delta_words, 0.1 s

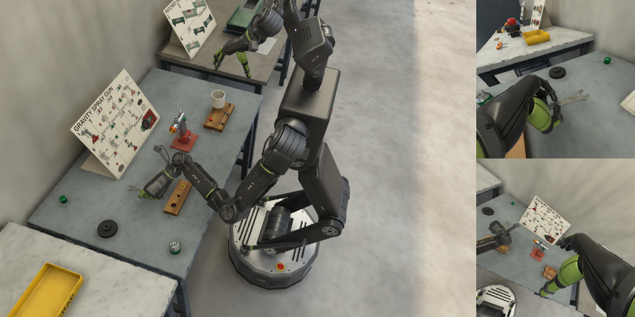R 23 744 1008, 0 100 0, -95 0 31, 96, tips 15 -12 123, 21 106 124, 4 106 125, -13 107 122, -28 104 102. L -314 1226 812, -51 85 13, 44 13 89, 3, tips 18 -33 107, 19 -57 109, 6 -45 62, -10 -43 56, -22 -42 51. Base. Camera 2042, 4 77 64, 100 -6 0

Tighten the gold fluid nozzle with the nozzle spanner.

R right 0 tipaway 0 L left 4 down 12 near 2 ccw 8 tipright 4 close 3t501490495i501509494m500501501r500500500l501500500
